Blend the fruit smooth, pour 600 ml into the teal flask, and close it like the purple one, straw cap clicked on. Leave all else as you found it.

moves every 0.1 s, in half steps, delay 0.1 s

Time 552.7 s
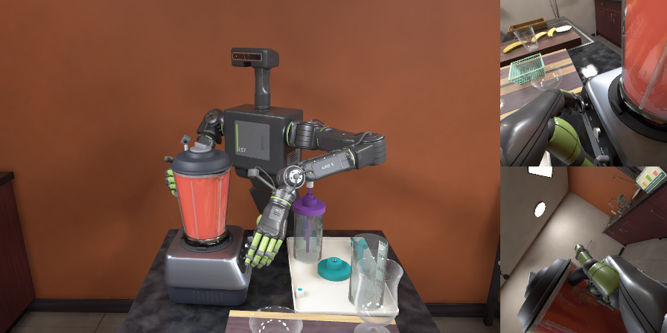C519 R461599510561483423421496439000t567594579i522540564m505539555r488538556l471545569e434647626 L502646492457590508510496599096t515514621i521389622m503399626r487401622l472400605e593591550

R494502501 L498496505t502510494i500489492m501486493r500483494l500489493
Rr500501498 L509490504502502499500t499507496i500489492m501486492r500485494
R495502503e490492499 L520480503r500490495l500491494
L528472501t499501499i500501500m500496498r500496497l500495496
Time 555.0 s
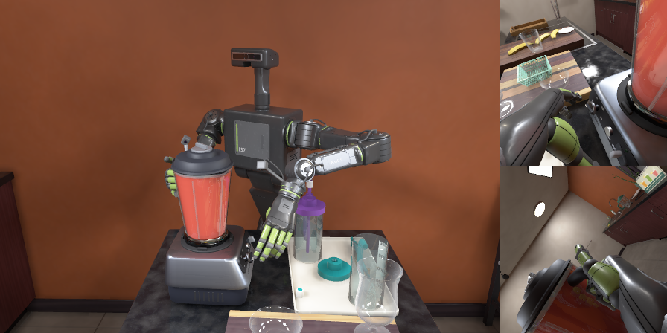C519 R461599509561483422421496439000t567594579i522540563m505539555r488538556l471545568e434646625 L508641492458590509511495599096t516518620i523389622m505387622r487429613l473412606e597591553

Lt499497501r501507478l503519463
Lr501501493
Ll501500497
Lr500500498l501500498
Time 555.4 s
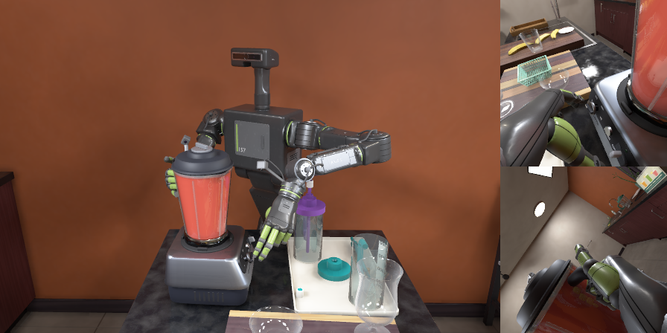C519 R461599509561483422421496439000t567594579i522540563m505539555r488538556l471545569e434646625 L508641492458590509511495599096t515512623i524394624m506393625r490460571l478462564e597591553

Lr500500498
R494502506 Lr500500498l500500498
Lr500500498l500500498
Lr500500498
L497494504499500498500t500488502i500510502m500507500r500500498l500499499
L497484502499502498500t500483501i500516501m500512500
L493466499t500485501i500514501m500512500
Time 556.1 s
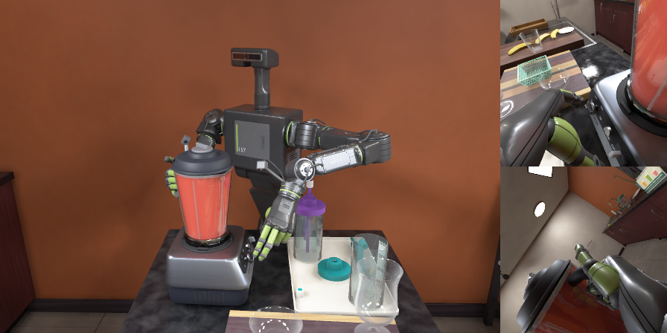C519 R461599509561483422421496439000t567594579i522540563m505539555r488538556l471545569e434646625 L508640492458590509511495599096t515509624i524397625m506395625r490460567l479461560e597591553

L488444495498504497500t500489500i500510500m500512500
L483422491497506495500t500486500i500511500m500512500
L478402489497508495500t500486500i500510500m500512500e469462490
L477388488495510496500t500488500i500510500m500512500
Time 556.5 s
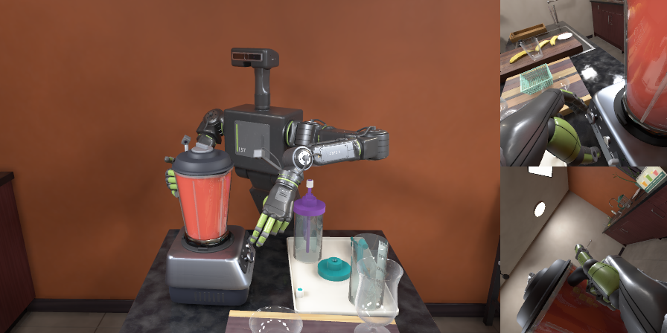C519 R461599509561483423421496439000t567594579i522540563m505539555r488538556l471545569e434646625 L506630490460591510514496599061t515490625i524415626m506412625r490460566l479461560e594587552

L475382489494512494500t500491500i500512500m500512500
L477382488496510493500t500492500i500512500m500512500
L474380487497510495500t500498500i500507500m500505500e440450490
L474380487495510496500t500497500i500504500m500505500e435446495
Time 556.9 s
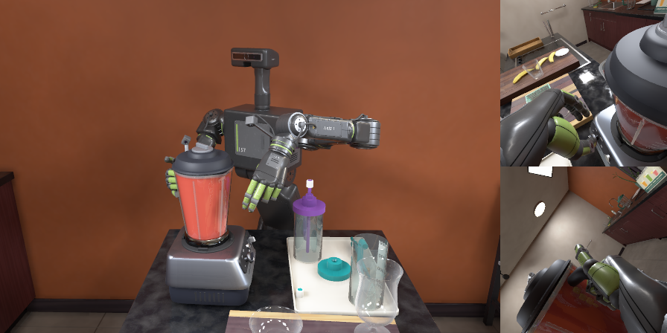C519 R461599509561483423421496439000t567594579i522540563m505539555r488538556l471545569e434646625 L502605487465593510522498598033t515476625i524430626m506428626r490460566l479461560e585578550

L472384491494512494500t501496499i500504499m500503499r500500499l500500499e428446499
L466390496492516490500t501486497i499508498m500507498r500500497l500500498
L453402510490522487500t500495499i500502499m500502499r500500499l500500499
L440418524489528484500t501491498i499503499m500505499r500500498l500500498
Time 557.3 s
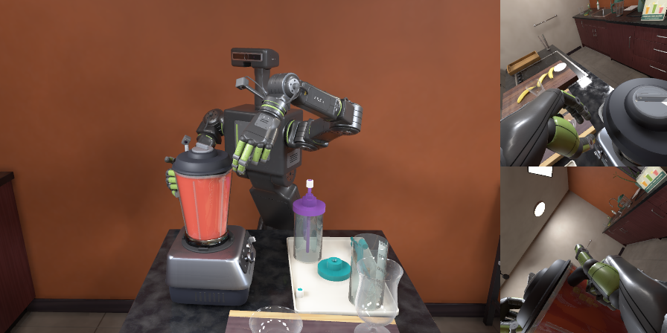C519 R461599509561483423421496439000t567594579i522540563m505539555r488538556l471545569e434646625 L496580484471595510532500595020t515470624i524437625m506434624r490460565l479461559e570566549

L426432539486538478500t500507501i500496501m500499501r500500502l500500501
L416444551482544476500m500498501
L420458554483542477500t499507502i501496501
L432468547487536480500
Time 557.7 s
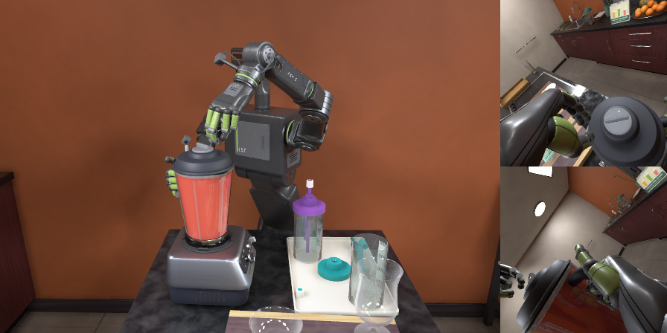C519 R461599509561483423421496439000t567594579i522540563m505539555r488538556l471545569e434646625 L481566490488599506556502583020t516470623i523435625m506435625r490460566l478461559e548556553

L452478536489526485500
L469486526492516490500
L487492514495508496500
hold
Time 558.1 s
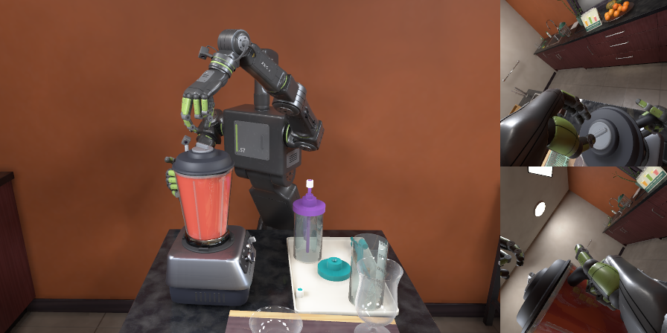C519 R461599509561483423421496439000t567594579i522540563m505539555r488538556l471545569e435646625 L470561497500600500572500569024t515472625i524434625m506434625r490460566l478461559e530553561

L501500506500500500500
hold
hold
hold
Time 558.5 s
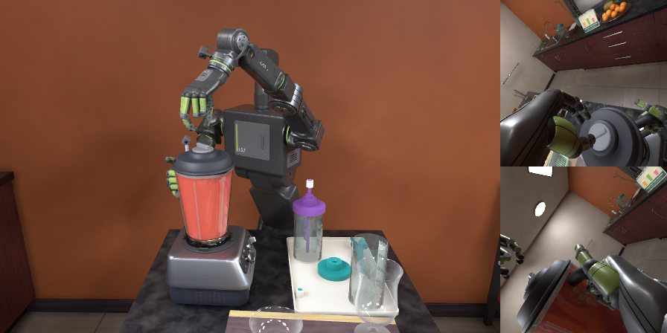C519 R461599509561483423421496439000t567594579i522540563m505539555r488538556l471545569e435646625 L470561497501600500573500568024t515472625i524434625m506434625r490460566l478461559e529553561

hold
L499498507
hold
L499504507
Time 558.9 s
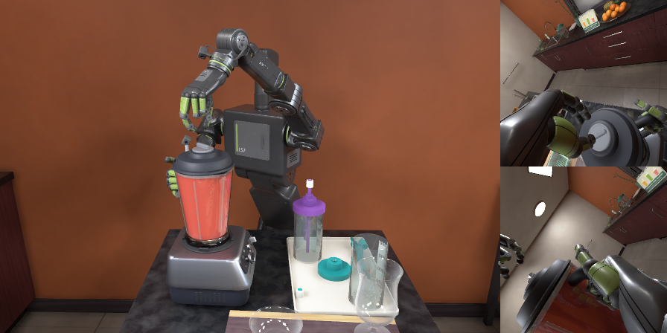C519 R461599509561483423421496439000t567594579i522540563m505539555r488538556l471545569e435646625 L470561497501600500573500568024t515472625i524434625m506434625r490460566l478461559e528553562

L504512507500498500500
L509524504500496500500
L511536503501494502500e559514470
L507538505
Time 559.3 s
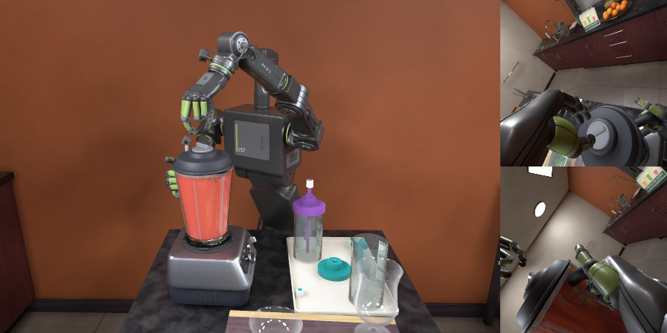C519 R461599509561482423421497439000t567594579i522540563m505539555r488538556l471545569e435646625 L471564497501600500572500569024t515472625i524434625m506434625r490460566l478461559e535554558

L506532506500498500500
L501522506
L497514506
L497506506
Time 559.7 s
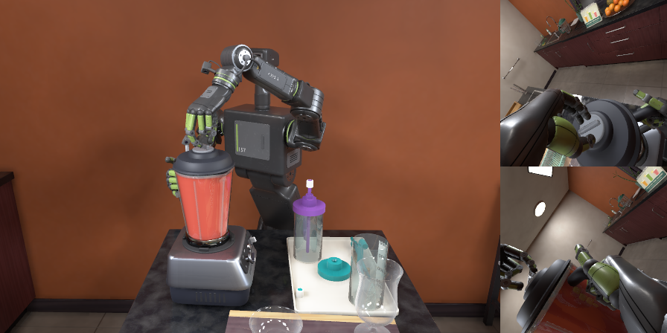C519 R462599509561483423421496439000t567594579i522540563m505539555r488538556l471545569e435646625 L473571497500600500571500571024t515472625i524434625m506434625r490460566l478461559e544557554

hold
hold
Lt501493500i500505500m500504500
hold
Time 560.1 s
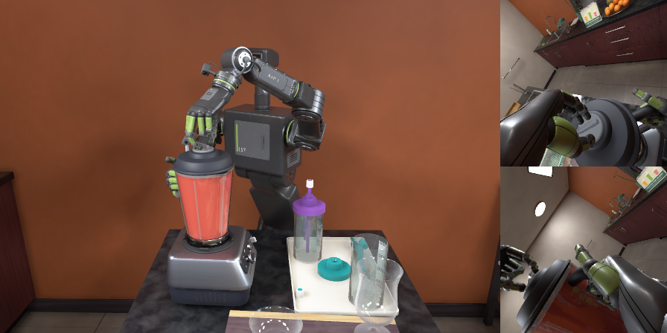C519 R462599509561482423421496439000t567594579i522540563m505539555r488538556l471545569e435646625 L472572497500600500571500571024t515472625i524434625m506434625r490460566l478461559e545557553

Li500505500m500504500
Lt500492499i500505500m500504500
Lt500492499i500501500m500499500
Lt500492499m500499500
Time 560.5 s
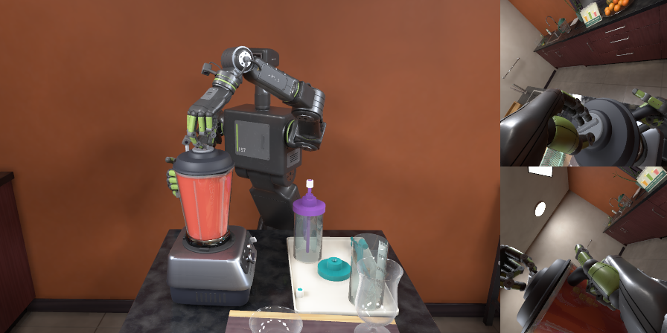C519 R462599509561482423421496439000t567594579i522540563m505539555r488538556l471545569e435646625 L473571497500600500571500571016t515469625i524439626m506437625r490460566l478461559e545557554

Lt500493499
Lt500493500
hold
Lt500496499i499502500m500501500
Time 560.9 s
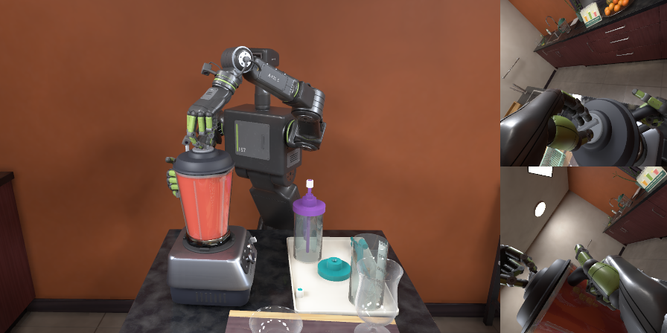C519 R462599509561482423421497439000t567594579i522540563m505539555r488538556l471545569e435646625 L473571497500600500571500571011t515463625i524438626m506437625r490460566l478461559e544557554

Lt502485494i498508498m500507498r500500498l501500499
Lt503474488i498514495m499513495r500500497l501500497
Rl500500498 Lt504469483i497517493m499515493r500500497
Lr500500497l501500497
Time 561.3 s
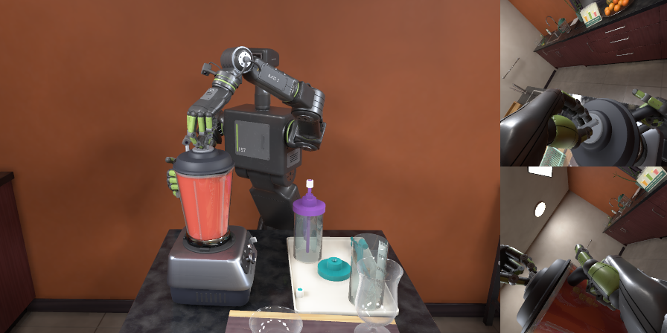C519 R462599509561482423421497439000t567594579i522540563m505539555r488538556l471545569e435646625 L473572497500600500571500571004t515459624i523440626m506439625r490460565l479461558e544557553

Lt504469484i497517493m499514493r500500497
L497500504r500500497l500500498
Lr500500497l500500498
hold
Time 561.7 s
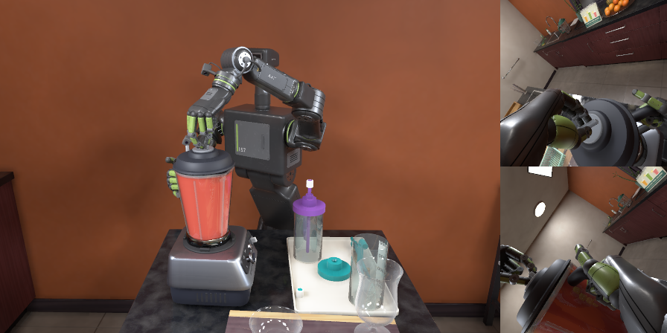C519 R462599509561482423421497439000t567594579i522540563m505539555r488538556l471544568e435646625 L472572497500600500571500571003t515458624i523441625m505440625r490460561l479461555e545557553

L497498504r500499497l500499498
L497488504
L497478504
L498468505r499499499l500499499
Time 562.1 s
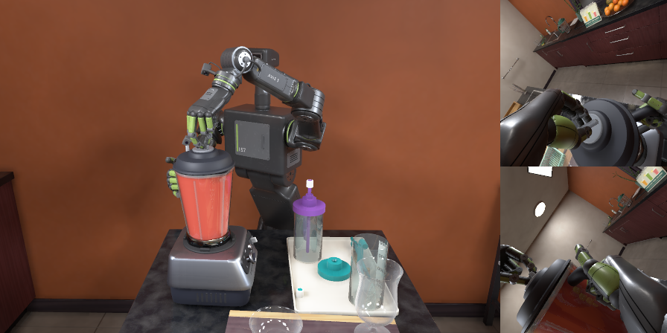C519 R462599509561482423421497439000t567594579i522540563m505539555r488538556l471544568e435646625 L472572497500600501571499570003t515458624i523441625m505440625r491459558l479460552e544557554

L501460506
hold
L498492508r500499499l500499499
hold
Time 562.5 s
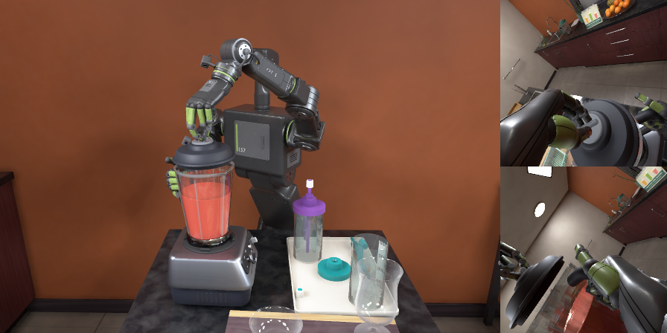C519 R462599509561482423421497439000t567594579i522539563m505539555r488538556l471544568e435646625 L472567497500600500571500571003t514458624i523441625m505440625r490458557l478459552e541555556

hold
hold
hold
L499496510
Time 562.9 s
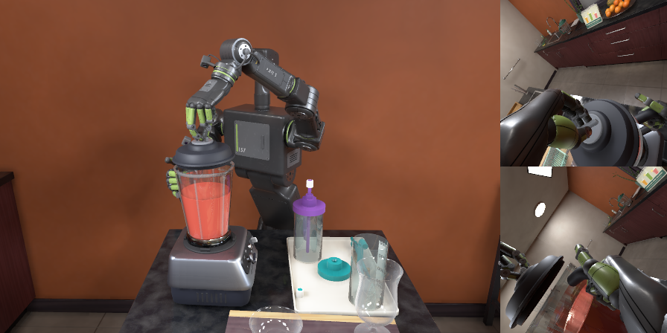C519 R462599509561482423421497439000t567594579i522539563m505539555r488538556l471544568e435646625 L472567496500600500571500571003t514458624i523441625m505440625r490458556l478458551e540555556

L497496511
hold
L498496508
hold
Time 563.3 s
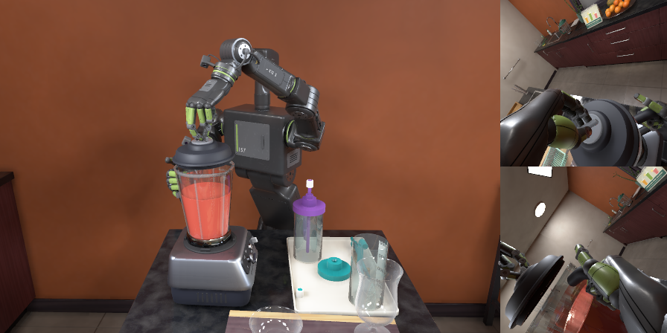C519 R462599509561481423421497438000t567594579i522539563m505539555r488538556l471544568e435646625 L472567497500600500571500571003t514458624i523441625m505440625r490458556l478458551e541555556

hold
hold
L498488505t503472486i498516494r500499500
L501478506t503475489i498514495m501511495
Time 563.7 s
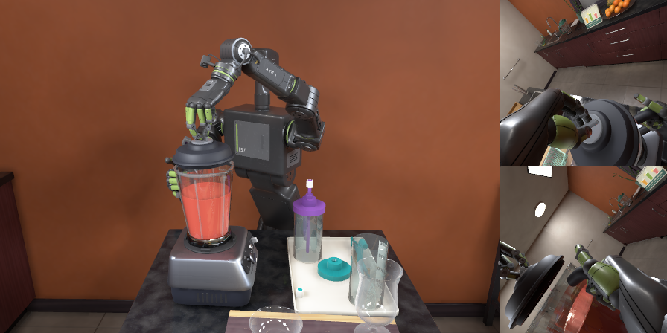C519 R462599509561481423421497438000t567594579i522539563m505539555r488538556l471544568e435647625 L472567497500600500571500571003t514458624i523441625m505440625r490458556l478458551e541555556

L510470513498502501500t502478490i498513495m501510495
L524466519498504501500t502480491i499512495m500509496
Rl500500498 L546470529500506500500t502481492i499511496m499508496
L565480539500508500500t502482493m499508497
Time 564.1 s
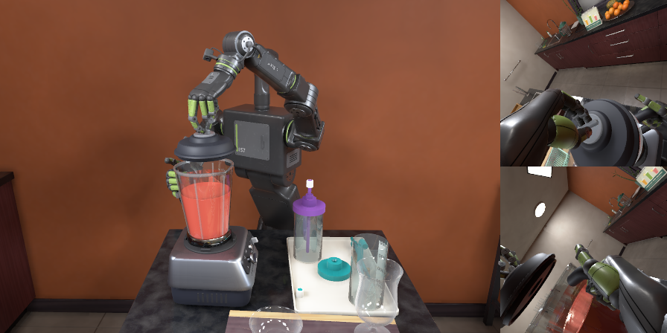C519 R461599509561481423421497438000t567594579i522539563m505539555r488538556l471544569e435647625 L475561498500600500572500570003t514459624i523441625m507439625r490457556l478458551e541553557

L585492549500512500500t502482493i498509497e612508488
L595506555500514500500t502483493e623518491
L596516557500516500500e619532496
L594524558500516500500m500508497
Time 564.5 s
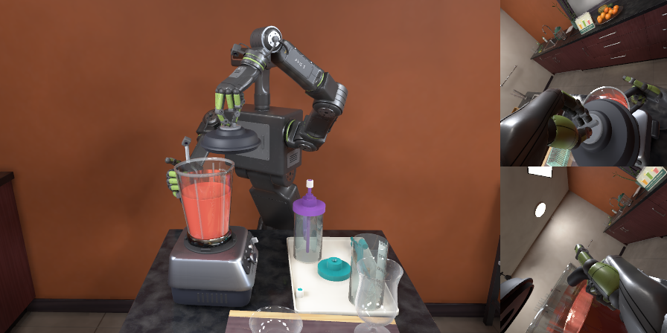C519 R462599509561481423421497438000t567594579i522539563m505539555r488538556l472544568e435647625 L492560507500600499577501563004t514459624i524441625m506439625r490457556l478458551e565554555

L590536555502514499500t502484494
L589544553502514499500
L586552551502514499500
L583554550501514497500
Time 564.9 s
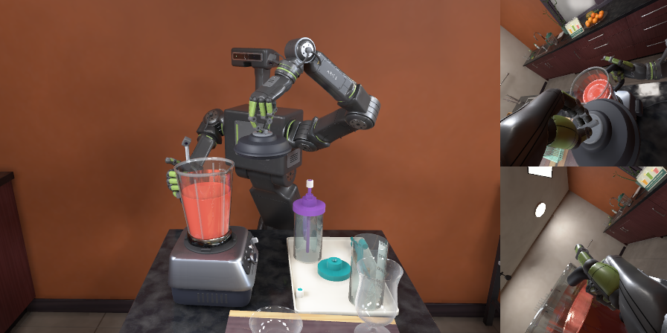C519 R462599509561481423421497438000t567594579i522539563m505539555r488538556l472544569e435647625 L513568517499600499584501555004t514459624i524441625m507439625r490457556l478458551e588565556

L574550546501512497500
L561540539500510500500
L541526528500506500500
L525516520502504499500
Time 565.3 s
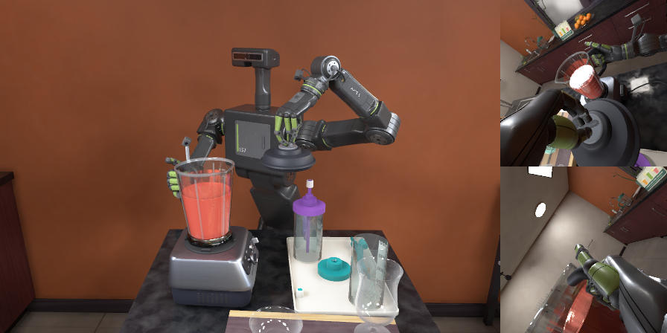C519 R462599509561481423421497438000t567594579i522539563m505539555r488538556l472544569e435647625 L530579526499600499588501547004t514459624i524441625m507439625r490457556l478458551e605578561

L510506513
hold
hold
hold
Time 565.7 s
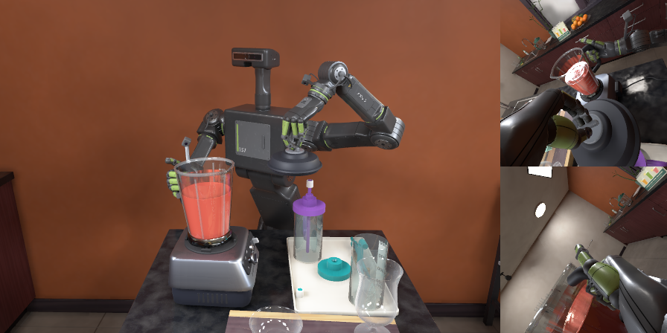C519 R462599508561481423421497438000t567594579i522539563m505539555r488538556l472544569e435647625 L534582528500600500589500546004t514459624i524441625m507439625r490457556l478458551e608581563

hold
L498494505
L497494504
hold
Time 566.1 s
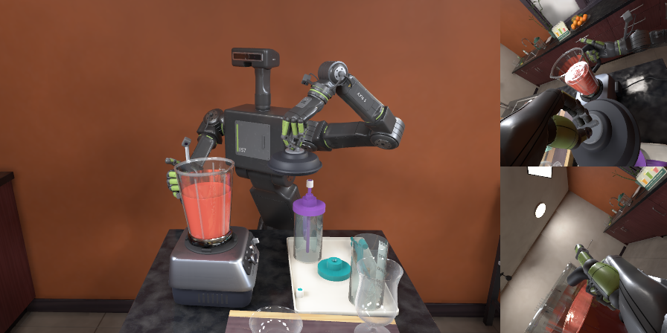C519 R462599508561480423421497438000t567594579i522539563m505539555r488538556l472544569e436647625 L534582528500600500589500546004t514459624i524441625m507439625r490457556l478458551e608581563

hold
hold
hold
R487496510507502505500 L511478499t503484494m499508496e503492505
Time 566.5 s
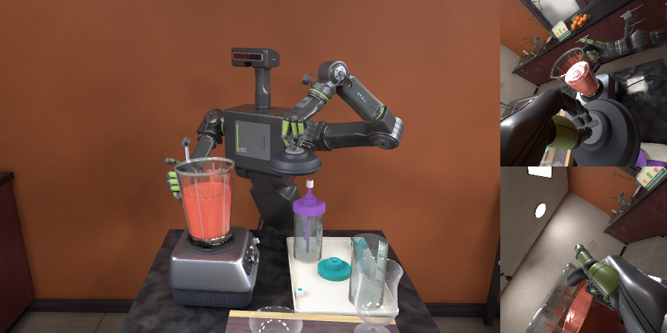C519 R462599508561480423421497438000t567594579i522539563m505539555r488538556l472544569e436647625 L534582528500600500589500546004t514459624i524441625m507439625r490457556l478458551e608581563

R488492507 L520466491499502498500
R490490503511502508500 L515474494
R495486498513502507500 L503488501
R495480496513502507500e475456480
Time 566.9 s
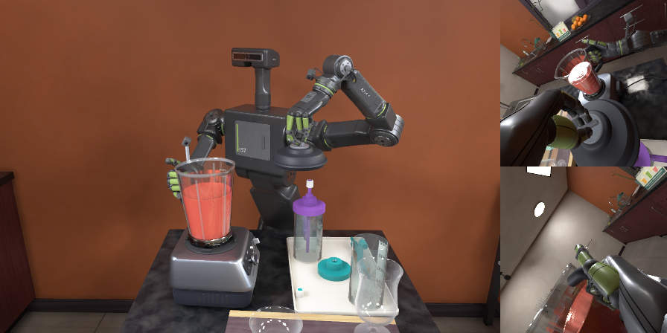C519 R462599507561482423421498438000t567594579i522539563m505539555r488538556l472544569e435646624 L537578526500600500589500545004t515459624i524441625m506440625r490457556l478458551e607579563

R498474492515502506500i501501497e470444475 L498496508
R501468490515500506500e469436474
R506462490514500508500e474434473
R506452494513500507500i500501497r500501498e474430473
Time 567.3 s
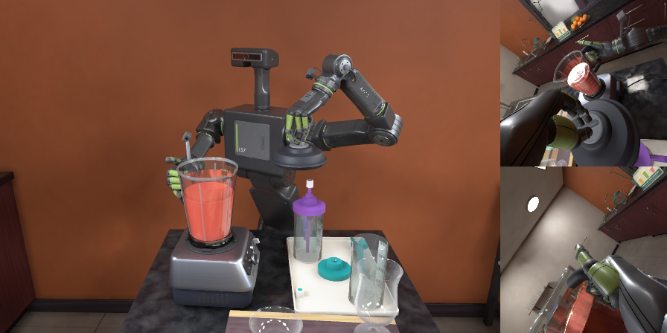C519 R463597504561488421421501439000t567594579i522539562m505539555r488538555l471544568e432639621 L536578526500600500589500545004t515459624i524441625m506440625r490457556l478458551e607579563

R506442499510500506500l500500499e470424475
R501432506r500501498l500500499e475428480
R499422510
R500416512501498502500t497502500r500501498l500500499
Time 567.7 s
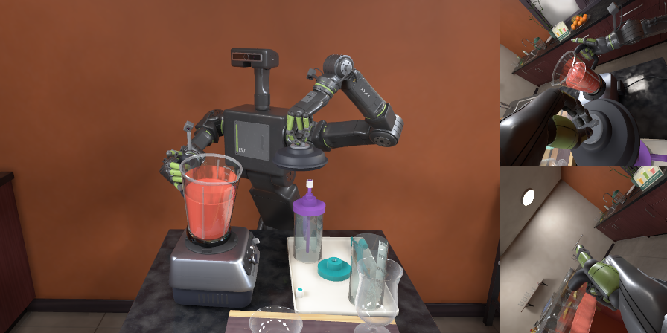C519 R464591501560495420421503439000t565595579i522538563m505539555r488538554l471544567e428628617 L537578525500600500589500545004t515459624i524441625m506440625r490457556l478458551e608579563

R504412511t495503500
R505420509t494503499l500500499
R506436506t494503499
R504450507495500496500t495502499r500501498l500500499e502474495
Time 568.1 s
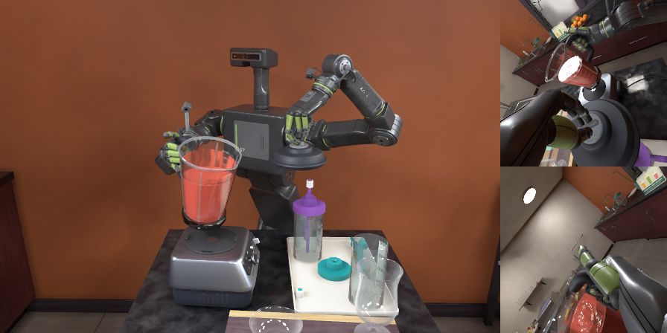C519 R464578501561498421421503439000t560598579i522538564m505538555r488537554l471544566e426617614 L537578526500600500589500545004t515459624i524441625m506440625r490457556l478458551e608579563

R499466507e496476497
Re499486498
Rt498501500l500500499
hold
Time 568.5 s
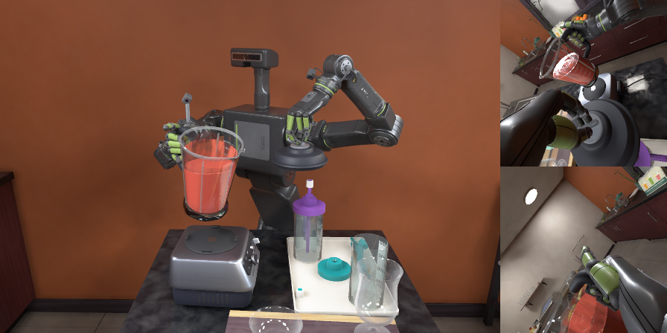C519 R464572501561497421421503439000t555600578i522538564m505538555r488537554l471544566e425612613 L537578525500600500589500545004t515459624i524441625m506440625r490457556l478458551e608579563

R502486508495500496500t499500500
hold
R501486506494500494500
hold
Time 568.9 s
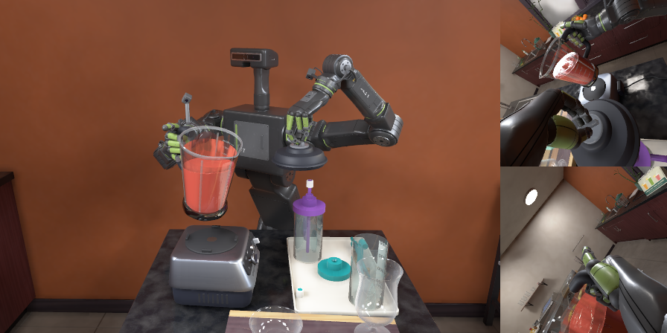C519 R464572501561497421421503439000t554600578i522538564m505538555r488537554l471544566e425613613 L537578526500600500589500545004t515459624i524441625m506440625r490457556l478458551e608579563

hold
hold
hold
R500486509
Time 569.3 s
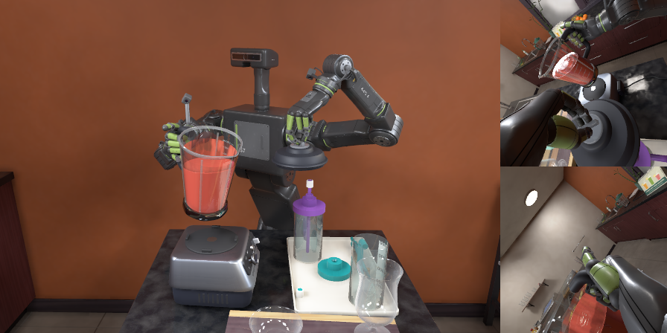C519 R464572501561496421421503439000t554600578i522538564m505538555r488537554l471544566e426613613 L537578526500600500589500545004t515459624i524441625m506440625r490457556l478458551e608579563

R501482511
R501482511
hold
hold
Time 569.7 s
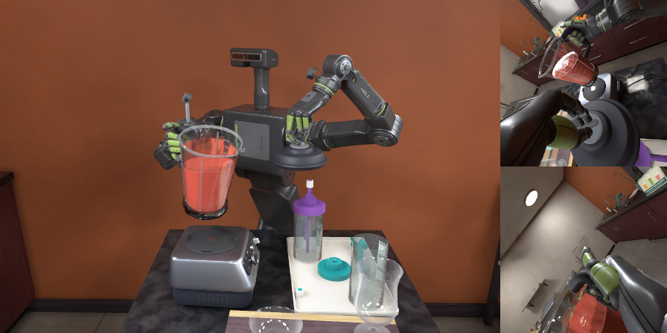C519 R464572502561496421421503439000t554600578i522538564m505538555r488537554l471544566e426613613 L537578526500600500589500545004t515459624i524441625m506440625r490457556l478458551e608579563

hold
B500500505
B500500519
B500501537
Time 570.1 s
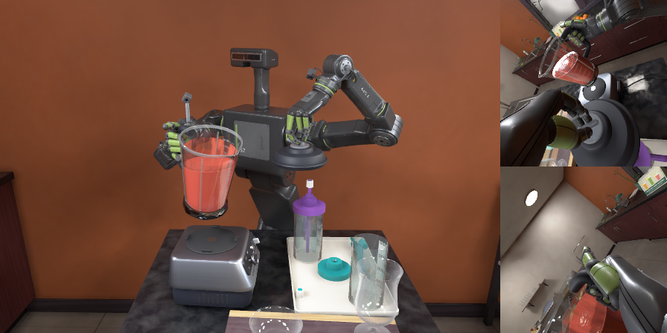C519 R465572501561496421421503439000t554600578i522538564m505538555r488537554l471544566e426613613 L537578526500600500589500545004t515459624i524441625m506440625r490457556l478458551e608579564

B500501550
B500501552
B499501545
B499501528
